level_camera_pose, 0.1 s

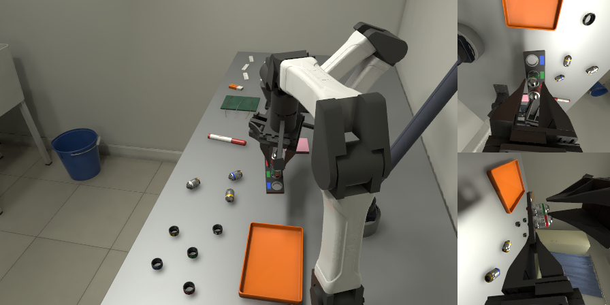R 95 553 748, -45 23 -87, -2 -97 -25, 7. L 94 524 669, 2 97 25, -95 -5 30, 31. Camera 687, -2 59 81, 100 3 0
R524638437455523413498403475007 L524631417502597525405495530031

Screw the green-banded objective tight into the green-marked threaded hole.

R524638437455523413498403475000 L524631417502597525401505490031
